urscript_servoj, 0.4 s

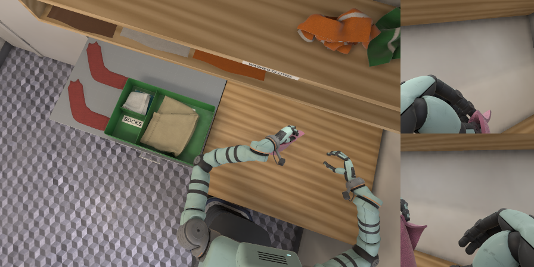R joints 52 61 -9 112 92 -64 70, 570 -175 1109, 19 74 -65, 94 5 33, 26, tips 12 20 104, 18 59 105, 3 58 105. L joints 71 28 -23 103 59 -80 83, 610 -17 1111, 28 -66 -70, -91 6 -42, 3, tips 13 -31 105, 18 -48 105, 3 -46 105. Torso joints 190. Base. Camera 284 278 2073, 19 8 -98, 37 -93 0
servoj([0.9087, 1.0646, -0.1586, 1.9502, 1.6067, -1.1161, 1.2133]) # right
rq_move(174) # right
set_thumb([0.012, 0.020, 0.104]) # right
set_index([0.018, 0.059, 0.105]) # right
set_middle([0.003, 0.058, 0.105]) # right
servoj([1.2375, 0.4821, -0.3973, 1.7944, 1.0251, -1.3944, 1.4528]) # left
rq_move(244) # left
set_thumb([0.013, -0.031, 0.105]) # left
set_index([0.018, -0.048, 0.105]) # left
set_middle([0.003, -0.046, 0.105]) # left
set_torso([0.190])
set_base([0.000, 0.000, 0.0000])

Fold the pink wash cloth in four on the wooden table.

servoj([0.9154, 1.0162, -0.1709, 1.9783, 1.4588, -1.0811, 1.3610]) # right
set_index([0.017, 0.058, 0.106]) # right
set_middle([0.003, 0.059, 0.105]) # right
servoj([1.2435, 0.4210, -0.4096, 1.8471, 1.0461, -1.4800, 1.6200]) # left
rq_move(252) # left
set_thumb([0.013, -0.033, 0.104]) # left
set_index([0.018, -0.047, 0.105]) # left
set_base([0.000, 0.000, -0.0002])
